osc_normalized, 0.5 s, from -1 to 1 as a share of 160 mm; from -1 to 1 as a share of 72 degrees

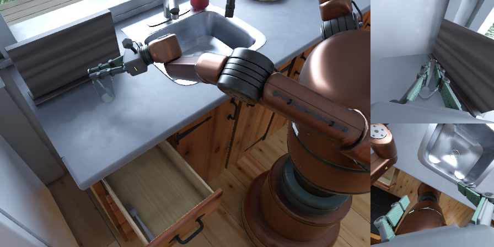R 479 -199 1221, 0 0 -100, 0 -100 0, 138. L 905 -32 1037, 92 16 -36, 17 -98 0, 15. Camera 520 662 1693, 7 -61 -79, -99 -11 0

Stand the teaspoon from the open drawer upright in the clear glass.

[0.000, 0.000, 0.000, 0.000, 0.000, 0.000, -1.00, 0.000, 0.003, -0.004, 0.000, 0.000, 0.000, 0.53]
